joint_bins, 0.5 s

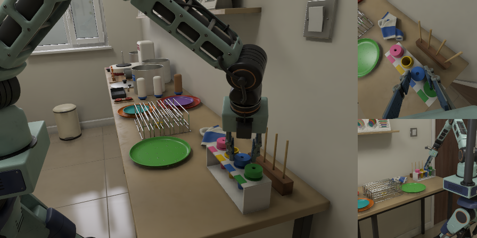R joints 32 45 10 85 25 50 -100, 611 -135 119, 23 38 -90, 86 -51 0, 43. Torso joints 360. Base. Camera 284 -669 466, 26 89 -37, 95 -30 -5

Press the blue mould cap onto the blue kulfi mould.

128 128 128 128 128 128 128 100 128 128 128 128
